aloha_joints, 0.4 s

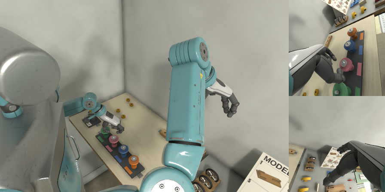R joints 102 6 -55 75 51 -108 53, 552 -30 1295, 0 0 -100, 100 0 0, 96, tips 15 -12 123, 21 106 124, 4 106 125. L joints -29 22 24 136 43 -71 -17, 286 336 888, 0 1 -100, -96 29 0, 19, tips 17 -23 107, 17 -70 108, 7 -44 66. Torso joints 372. Base. Camera 261 -415 1670, 19 79 -59, 98 -22 3
[-0.515, 0.382, 0.425, 2.365, 0.743, -1.237, -0.299, 0.20, 0.017, -0.023, 0.107, 0.017, -0.070, 0.108, 0.007, -0.044, 0.066, 1.780, 0.101, -0.961, 1.305, 0.896, -1.890, 0.929, 1.00, 0.015, -0.012, 0.123, 0.021, 0.106, 0.124, 0.004, 0.106, 0.125, 0.372, 0.000, 0.000, 0.000]

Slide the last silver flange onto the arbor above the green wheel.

[-0.544, 0.476, 0.616, 2.161, 1.002, -1.182, -0.498, 0.22, 0.017, -0.022, 0.107, 0.017, -0.072, 0.108, 0.007, -0.044, 0.074, 1.780, 0.100, -0.961, 1.304, 0.895, -1.890, 0.928, 1.00, 0.015, -0.012, 0.123, 0.021, 0.106, 0.124, 0.004, 0.106, 0.125, 0.372, 0.000, 0.000, 0.000]
